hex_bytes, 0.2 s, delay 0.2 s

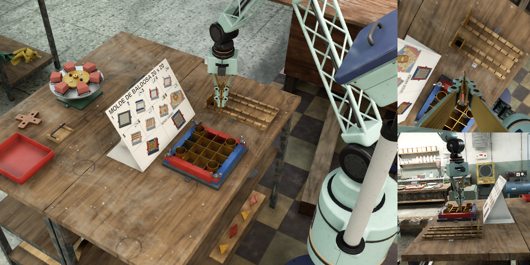R 93 1251 1549, 0 100 -3, 99 0 -12, 2. Base. Camera 1403, 0 68 73, 100 0 0

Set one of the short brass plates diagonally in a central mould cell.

5BE78F82A7ED7D76D0FFA800800800
